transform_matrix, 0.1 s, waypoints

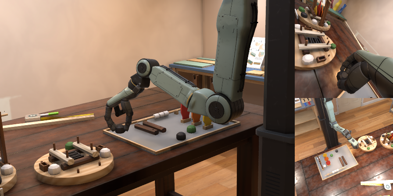R 554 90 1008, 0 -1 -100, 90 43 -1, 31, tips 20 31 148, 31 81 150, 8 82 150, -14 50 68. Base. Camera -618 1059 1504, 70 -67 -25, -70 -71 -5
matrix: -0.433 0.902 -0.001 0.554 0.902 0.433 -0.011 0.090 -0.009 -0.005 -1.000 1.008; gripper: 0.031; thumb: 0.020 0.031 0.148; index: 0.031 0.081 0.150; middle: 0.008 0.082 0.150; ring: -0.014 0.050 0.068
base: 0.000 0.000 0.000

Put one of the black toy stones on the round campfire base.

matrix: -0.611 0.791 0.002 0.609 0.791 0.611 0.000 0.225 -0.001 0.002 -1.000 1.039; gripper: 0.017; thumb: 0.020 0.046 0.144; index: 0.030 0.074 0.148; middle: 0.008 0.073 0.147; ring: -0.014 0.051 0.068
